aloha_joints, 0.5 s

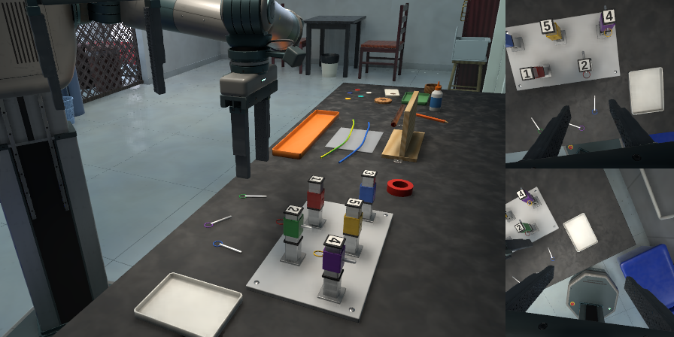R joints 101 -1 -83 75 -81 100 -103, 598 117 364, 0 0 -100, 0 -100 0, 128. L joints 68 52 -61 103 79 -104 82, 596 343 200, 0 0 -100, 57 -82 0, 70. Torso joints 781. Camera 1206 5 505, -80 44 -41, 50 87 -3
[1.195, 0.905, -1.069, 1.806, 1.385, -1.813, 1.430, 0.54, 1.768, -0.013, -1.445, 1.312, -1.411, 1.738, -1.789, 1.00, 0.781]

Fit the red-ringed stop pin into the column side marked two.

done
